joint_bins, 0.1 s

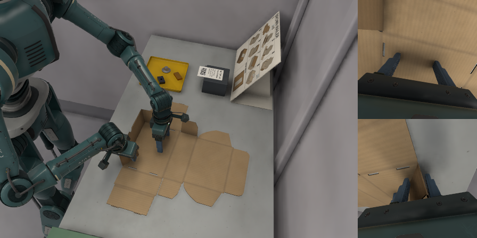R joints 14 26 -43 106 35 -77 148, 383 -78 27, 17 32 -93, -97 23 -10, 38. L joints 52 8 -75 64 49 -77 44, 503 24 16, 9 -2 -100, -18 -98 0, 80. Torso joints 495. Base. Camera 552 -803 1016, 0 69 -72, 99 9 8

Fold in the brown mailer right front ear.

128 126 127 129 126 127 130 65 128 128 128 128 128 128 128 186 128 128 128 128
